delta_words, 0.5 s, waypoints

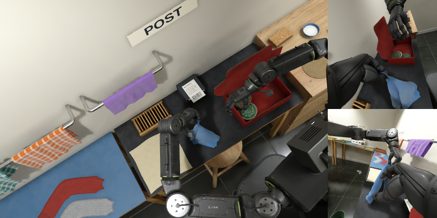R 79 1232 430, -15 85 -51, -95 -27 -18, 42, tips 13 13 105, 18 67 105, 4 68 105, -11 69 103, -23 69 92. L -97 1250 402, 27 96 -9, -40 2 -92, 0, tips 14 -39 102, 20 -45 105, 3 -44 104, -10 -40 103, -23 -41 92. Base. Camera 1502, -18 92 35, 98 19 0

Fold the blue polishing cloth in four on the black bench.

R left 9 down 32 away 5 tipnear 10 cw 17 tipright 2 open 1t500498500i500499500m500499500r500499500l500499499 L left 11 up 27 near 7 tipaway 6 cw 1 tipleft 15t501486493i497512495m501503499r500501500l500500500
